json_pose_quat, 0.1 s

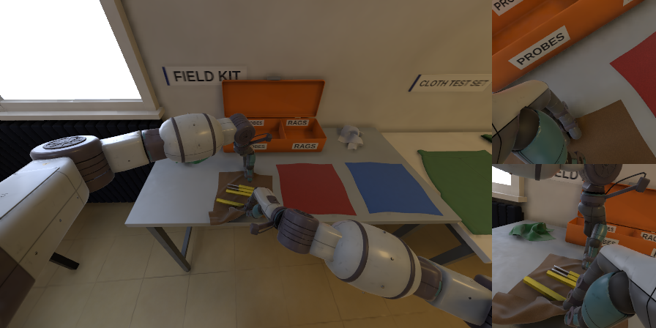R 537 -12 867, 18 41 -89, 98 1 20, 0, tips 20 48 154, 31 63 155, 6 63 154. L 717 -16 848, -48 -7 -88, -88 0 48, 20, tips 21 -38 154, 30 -79 155, 6 -78 154. Base. Head 0 45. Camera 196 0 1446, 71 0 -71, 0 -100 0
{"right": {"position": [0.537, -0.012, 0.867], "rotation": [0.077, -0.669, -0.706, -0.217], "gripper": 0.000, "thumb": [0.020, 0.048, 0.154], "index": [0.031, 0.063, 0.155], "middle": [0.006, 0.063, 0.154]}, "left": {"position": [0.717, -0.016, 0.848], "rotation": [0.196, 0.690, -0.680, -0.151], "gripper": 0.020, "thumb": [0.021, -0.038, 0.154], "index": [0.030, -0.079, 0.155], "middle": [0.006, -0.078, 0.154]}, "base": [0.000, 0.000, 0.000], "head": [0.001, 0.786]}

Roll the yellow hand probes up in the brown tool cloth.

{"right": {"position": [0.542, -0.014, 0.868], "rotation": [0.087, -0.665, -0.706, -0.226], "thumb": [0.023, 0.066, 0.148], "index": [0.029, 0.050, 0.151], "middle": [0.007, 0.058, 0.152]}, "left": {"position": [0.719, -0.016, 0.846], "rotation": [0.197, 0.689, -0.680, -0.151], "gripper": 0.023, "index": [0.030, -0.078, 0.154], "middle": [0.005, -0.083, 0.156]}}
